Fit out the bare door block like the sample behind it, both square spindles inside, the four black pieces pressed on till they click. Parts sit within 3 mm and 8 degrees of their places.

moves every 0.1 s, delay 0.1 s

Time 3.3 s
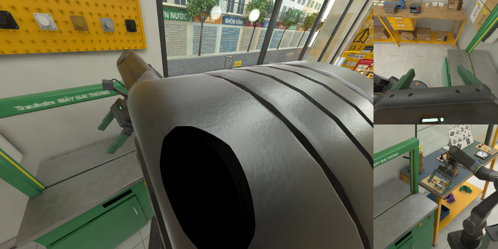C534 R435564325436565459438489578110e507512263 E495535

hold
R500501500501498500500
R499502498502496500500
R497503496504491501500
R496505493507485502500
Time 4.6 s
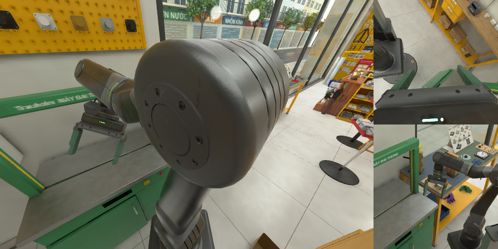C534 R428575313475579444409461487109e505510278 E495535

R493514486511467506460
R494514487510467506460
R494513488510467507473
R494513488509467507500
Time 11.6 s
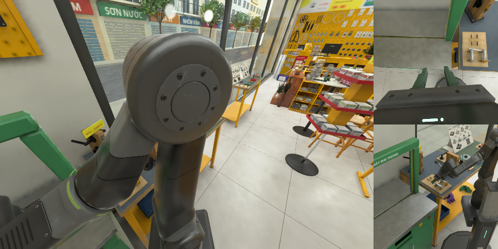C534 R395607282458587527554500584042e497509289 E495535

B530477486
B519486492
B508494496
B507492495
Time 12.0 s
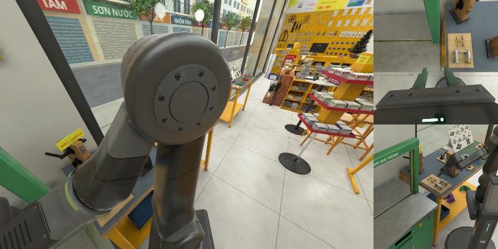C534 R395606281458587527554500584042e495509286 E494535

B516482491
B527471486
B535463482
B539459480
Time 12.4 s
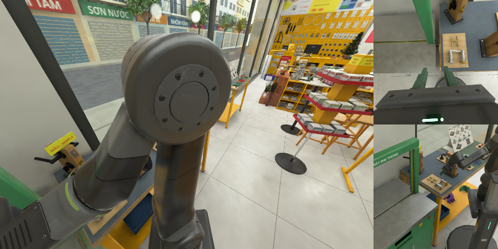C534 R396607282458587527554500584042e499509290 E495535

B538459480
B533464481
B526472485
B517482491
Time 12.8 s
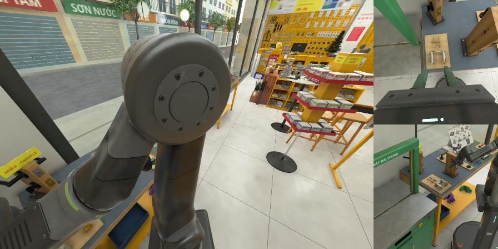C534 R395606281458587527554500584042e496509287 E495535

hold
hold
hold
hold
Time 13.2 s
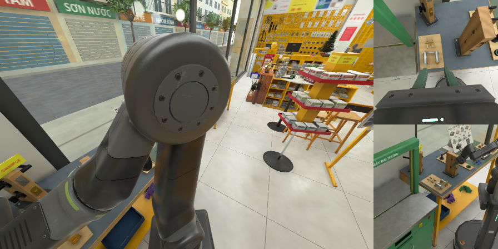C534 R395607282458587527554500584042e495509287 E495535

hold
E503500
E520501
E549503
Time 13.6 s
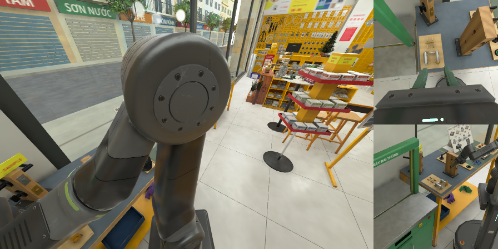C534 R396607282458587527555500584042e496509287 E495535

E583505
E612507
E629508
E632508
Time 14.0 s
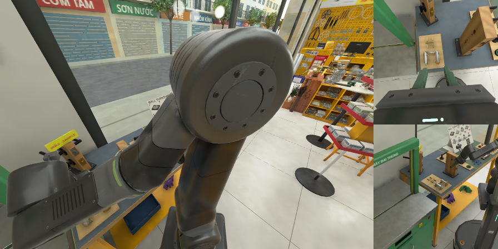C535 R421606316471587540581500559042e517508285 E516536

E619507
E592505
E556503
hold
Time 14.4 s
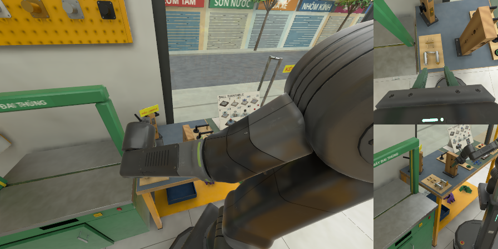C537 R471605343493587549599500514042e541508270 E544538

hold
hold
hold
hold
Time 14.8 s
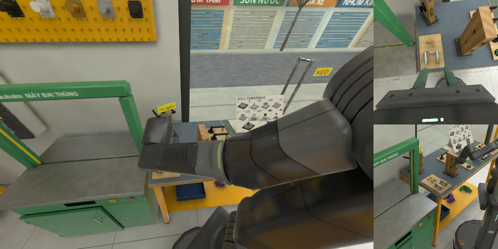C537 R478605344496587550600500508042e543508268 E547538

hold
R501500500
R501504500e500504500
R501510500e500511500
R501517500e500518500
R501523500e499521501
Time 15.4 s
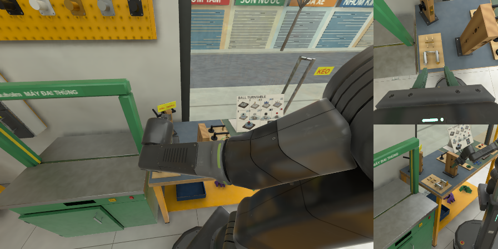C537 R478606344496587550600500508042e543508268 E547538

R501526500e497521501
R501523500e499520501
R501521500e500520500
R502520500e501521500
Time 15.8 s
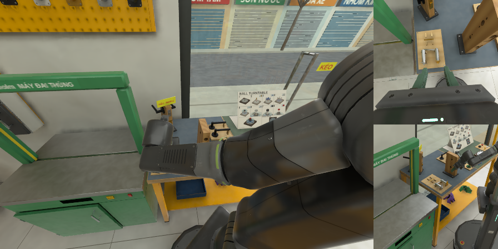C537 R478607345496587550600500508042e542508269 E547538

R502521500e500521500
R501520499e500521500
R500520499e500521500
R501520500e500521500
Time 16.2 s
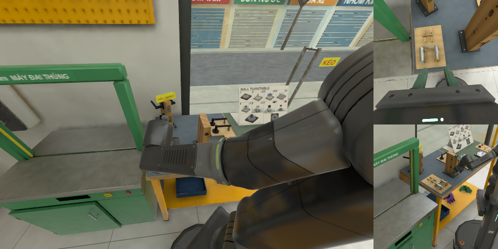C537 R478607344496587550600500508042e542508269 E547538

R501517500e502521499
R501511500e504518498
hold
hold
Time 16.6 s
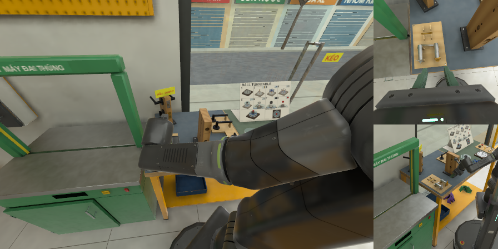C537 R478605344496587550600500508042e543508268 E547538

hold
hold
R501500500
R501502501
R502510504
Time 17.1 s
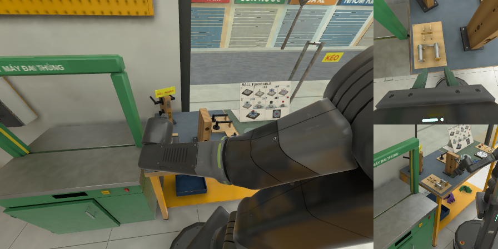C537 R478606344496587550600500508042e543508268 E547538

R503520509500499500500
R504534515
R504540518500499500500
R503533515500498500500
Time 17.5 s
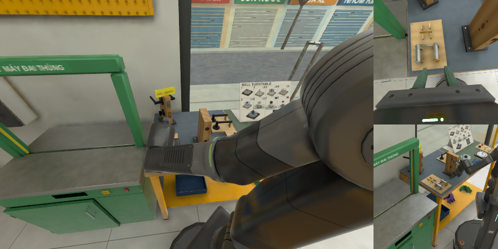C537 R479617349496587550600500509042e532508275 E547538

R503521509
R502509503
hold
hold
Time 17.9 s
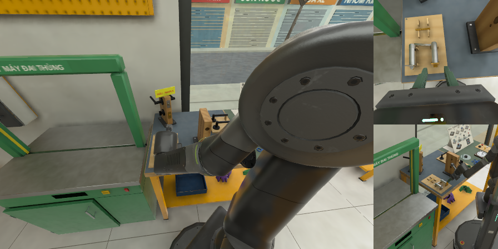C537 R480625353495587549599500511042e528509278 E547538

hold
hold
R501503502
R501508504
R500514507
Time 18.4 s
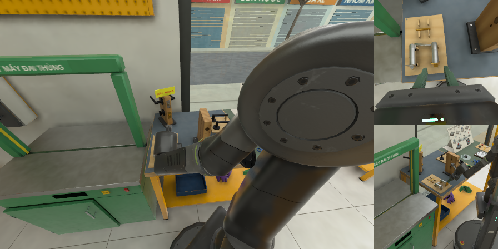C537 R480625353495587550599500511042e527509280 E547538

R499518510
R500518510500499501500
R500516509
R500511506
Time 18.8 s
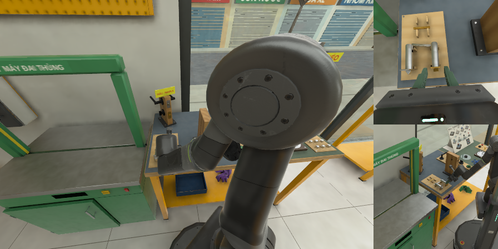C537 R479633357494587549599500512042e520512287 E547538

R500507504
hold
hold
hold
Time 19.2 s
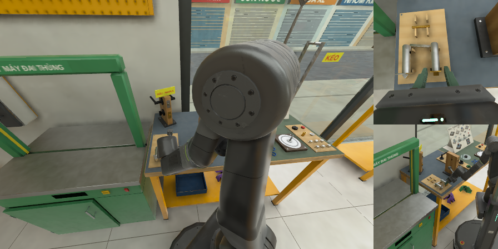C537 R479636359494587549599500512042e518512289 E547538

R501499500500500500460
R501500500500500500460
R501500499500500500460
hold
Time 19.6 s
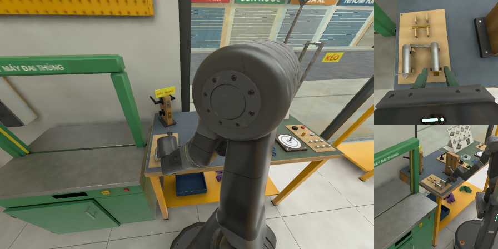C537 R479636359494587549599500512031e518512289 E547538

R501499500500500500469
hold
hold
hold
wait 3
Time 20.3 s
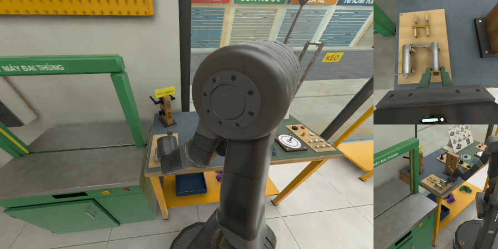C537 R479636359494587549599500512024e518512289 E547538

hold
R501499499
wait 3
R501493500
R501487500
R504483499
R509482498
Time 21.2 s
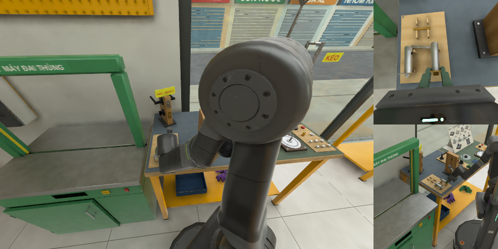C537 R479631359494587549599500512024e521511285 E547538

R518484497
R528489496500500500500
R539491493499499500500
R547491489
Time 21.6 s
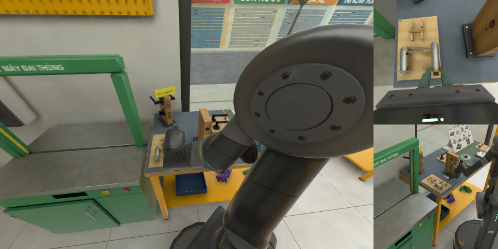C537 R491626357493587548599501512024e532509278 E547538

R553491485499500500500
R555492483
R554494483
R551495485
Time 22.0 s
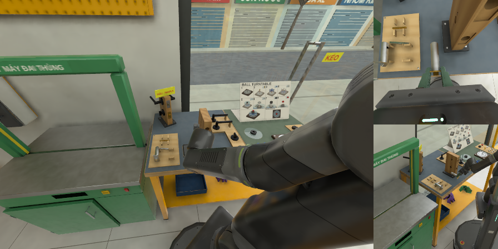C537 R513623350493588547599502513024e546508263 E547538

R543496494
R533497502501501499500
R521497507
R512498507501500499500
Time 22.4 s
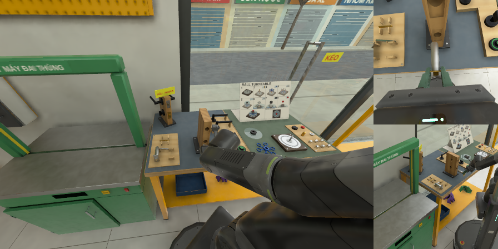C537 R528622349493587548599501512024e549509256 E547538

R505499505501500499500
hold
hold
hold
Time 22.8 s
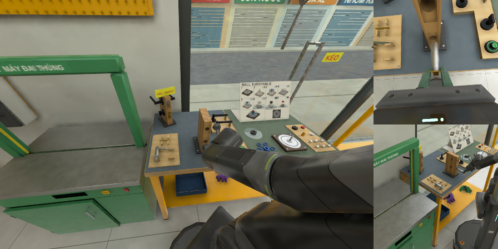C537 R529621351494587549599500512024e548509256 E547538

hold
hold
hold
R500500500
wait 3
R500500503
R500500507
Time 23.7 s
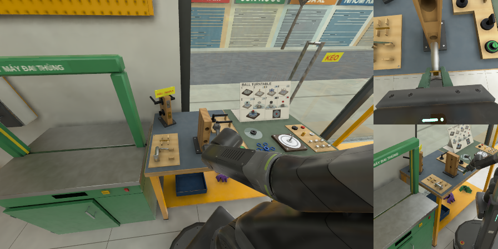C537 R529622351494587549599500512024e548508257 E547538

R499499512501499500500
R498499517
R498499522
R498499525
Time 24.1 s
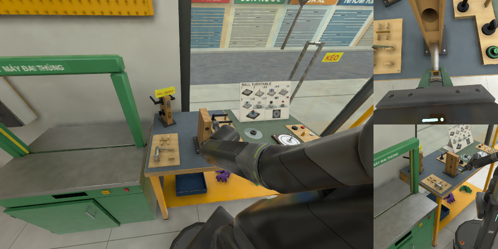C537 R528622358493587549599500513024e544508264 E547538

R498499527
R498500526
R498500520
R499499513
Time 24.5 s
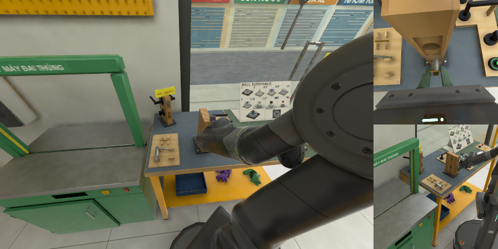C537 R527622369493587549599500513024e540508273 E547538

R500499506
R500500502500500500510
R500499500500500500509
hold
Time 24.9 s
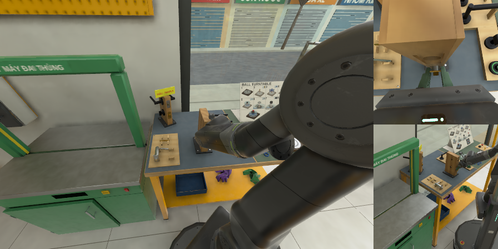C537 R526622371494587549599500513024e539508275 E547538

hold
R502500499
R502501496
R501502492500501500500
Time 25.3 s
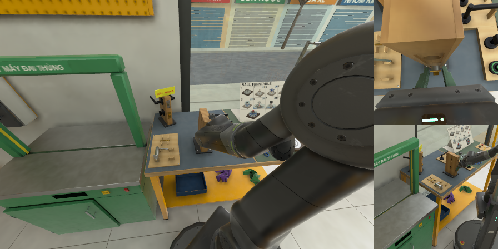C537 R527622370494587549599500513033e540508275 E547538

R501503490500502500500
R501503491
hold
R501500498
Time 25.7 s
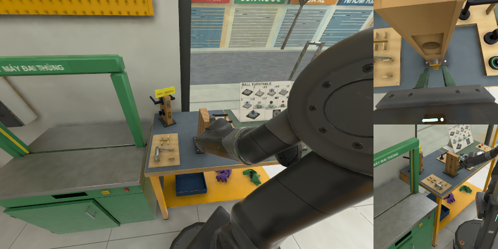C537 R527623367494587549599500511033e540508273 E547538

R501500499500500501500
R501500500500500501478
hold
hold
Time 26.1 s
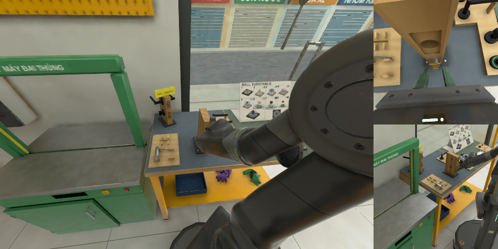C537 R527623367494587549599501511021e540508273 E547538

hold
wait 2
R500499502
R499499506
R498499508
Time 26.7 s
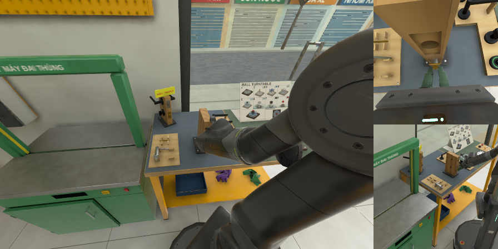C537 R527623368494587549599501511014e540508274 E547538

R499500508
R500499506
R502498505
R502498506501500500508
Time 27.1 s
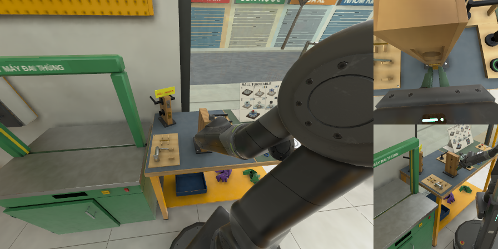C537 R526623370494587549599501511014e539508276 E547538

R501499504
R501499504
hold
hold
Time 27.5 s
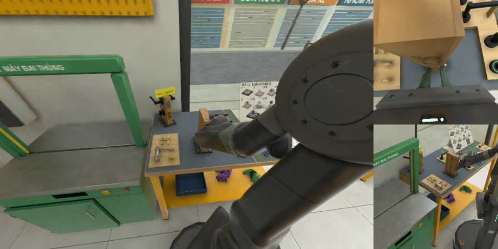C537 R527622371494587549599500511022e539508277 E547538

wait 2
R501498499
R501497493
R501496484
R499494478
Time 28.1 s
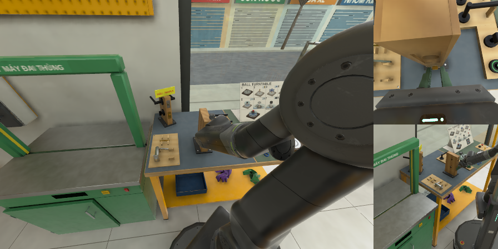C537 R527622369494587549599500511022e541508272 E547538

R492494481
R483497488500500500520
R472500492
R463501493
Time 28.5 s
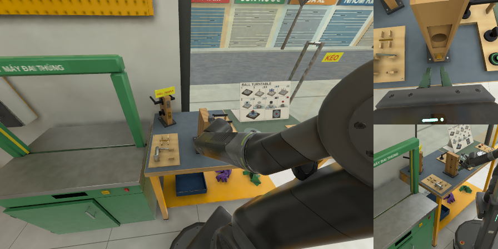C537 R521620362494587550599500511022e543508268 E547538

R455502493500499501500
R450503492
R447503490
R447504489
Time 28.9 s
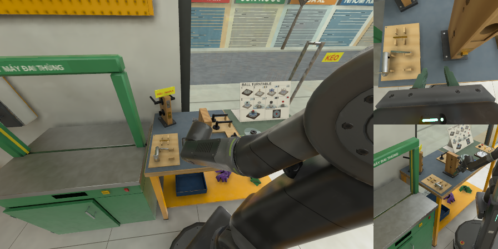C537 R501621359494586550599500512042e538508273 E547538

R447504489501500501500
R447505489503500501500
R448506488503500501500
R451505489503500501500
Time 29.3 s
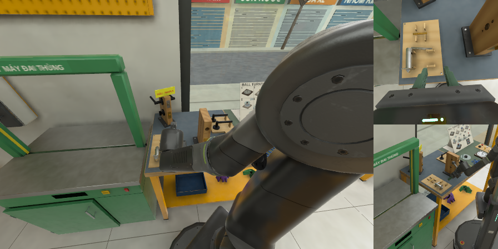C537 R478623354494585553599500511042e527509279 E547538

R459505491503500501500
R468504493503500501500
R479503496
R489502497
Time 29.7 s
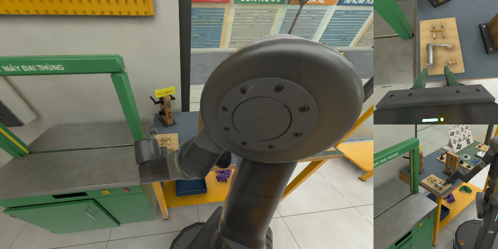C537 R462625350494582557599500511042e517512281 E547538

R496500499
R499500499
R501500500501500500500
hold
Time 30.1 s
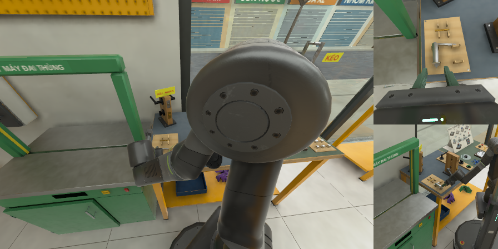C537 R459625350494582557599500511042e515512281 E547538

hold
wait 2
R502499500
hold
hold
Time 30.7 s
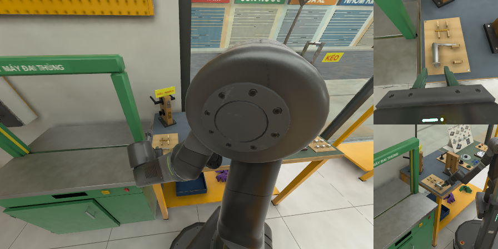C537 R460625350494582557599500511042e516512281 E547538

hold
R502503502
R501507505
R501513509
R500516511
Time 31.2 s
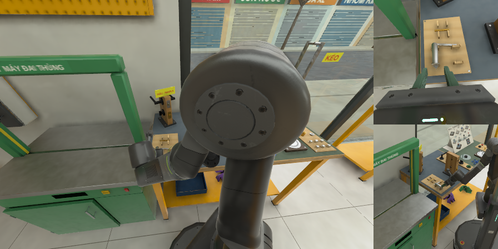C537 R460628352494582557599500511042e513513284 E547538

R501517511
R500514510
R501510508
R501506505
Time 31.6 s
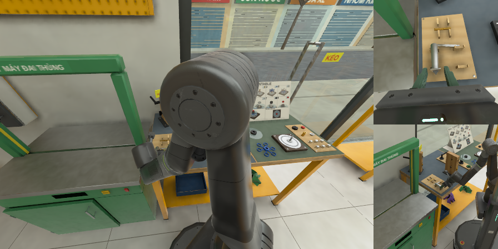C537 R459635356494582557599500511042e507516289 E547538

R501503502
hold
hold
R501499500500499500460
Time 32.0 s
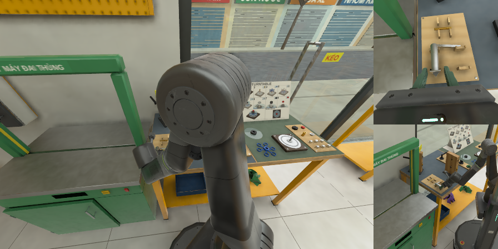C537 R459636357494582557599500511042e507516290 E547538

R501499500500499500460
R501499500500500501460
R501499499500500501471
R502499499500500500500
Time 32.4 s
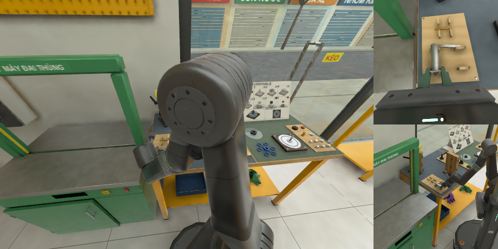C537 R459636357493582557599501511024e507516290 E547538

hold
R501499500
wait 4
R501494500
R501488500
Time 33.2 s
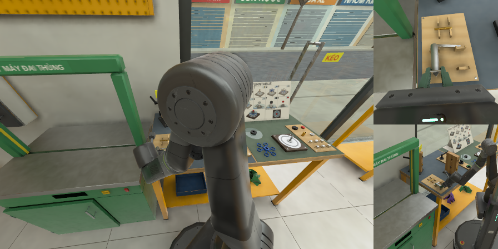C537 R459635357493582557599500511024e508516289 E547538

R504482499
R509480499
R517481499499500500500
R526484499
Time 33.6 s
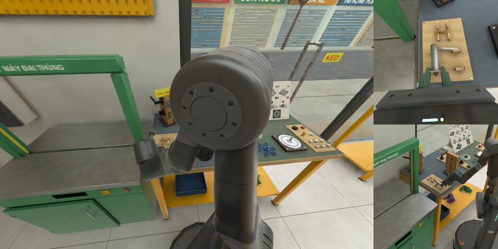C537 R462628357493582557599500512024e515512285 E547538

R536482498499499500500
R544479496499499500500
R550476495
R552476493500500500500
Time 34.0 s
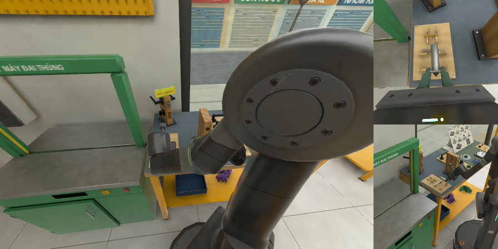C537 R478620355492583555599501513024e533508275 E547538

R553477492
R554478491
R554479489
R553481488
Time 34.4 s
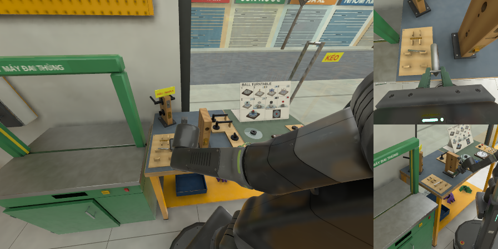C537 R500610352491583555599501513024e553509258 E547538

R551482490
R548482494
R540483500501501499500
R531486505502502499500
